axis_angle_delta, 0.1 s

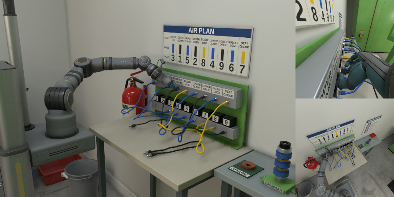R 628 -140 1057, 65 -19 -73, -29 -96 0, 15, tips 15 21 90, 14 59 91, 5 37 64. Base. Camera -356 -1190 1426, 58 76 -28, 80 -60 0

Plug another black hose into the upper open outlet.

position: -1.9 -0.1 2.3; rotation: -0.09 0.02 1.00 0.5; gripper: 1.3; thumb: -0.1 0.1 0.0; index: 0.0 -0.1 0.1; middle: 0.0 0.0 -0.1
base: 0.0 0.0 0.0
